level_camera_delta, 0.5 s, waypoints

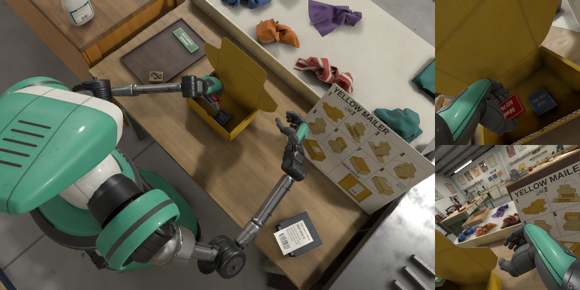R 285 1000 462, -43 47 77, 87 0 49, 29, tips 15 25 124, 22 69 125, 4 69 125, -12 68 121, -28 70 109. L 40 1112 590, 0 100 -1, -70 -1 -72, 46, tips 15 -15 124, 21 -76 126, 4 -76 125, -13 -75 121, -28 -90 109. Base. Camera 1183, 5 94 34, 100 -5 0

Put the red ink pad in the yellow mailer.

R500500500t500500500i500500500m500500500l500500500 L498559502500500499485t500497500i500502500m500501500r500502500l500500500 B500500500
